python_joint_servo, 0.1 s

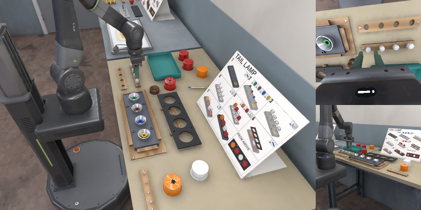R joints -24 19 116 0 45 24, 372 66 74, -1 0 -100, 1 100 0, 32. Torso joints 446. Base. Camera 236 -892 760, 18 70 -69, 97 -25 0
arm.servo_j([-0.413, 0.337, 2.024, -0.001, 0.786, 0.420])
arm.gripper.move(0.032)
torso.move(0.446)
base.move(0.000, 0.000, 0.000)

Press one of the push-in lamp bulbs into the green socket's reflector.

arm.servo_j([-0.409, 0.392, 2.043, -0.001, 0.712, 0.416])
